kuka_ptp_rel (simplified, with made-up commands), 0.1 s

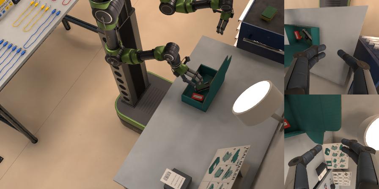R joints -14 -12 129 -4 -101 13, 500 -147 314, 83 0 -56, 56 0 83, 50, tips 0 -34 145, 12 33 146, -12 33 146. L joints 14 0 111 -20 -105 -110, 440 303 231, 0 -34 -94, 0 94 -34, 30, tips 0 24 146, 12 -23 146, -12 -23 147. Torso joints 807. Base. Camera 898 -977 1832, -35 36 -86, 84 53 -12

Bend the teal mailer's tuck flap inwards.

R: PTP_REL {A1 -0.18, A2 -0.10, A3 0.15, A4 -0.09, A5 -0.03, A6 0.14}
L: PTP_REL {A1 0.14, A2 -0.10, A3 0.14, A4 0.06, A5 0.03, A6 -0.11}
L: GRIP(29.7)
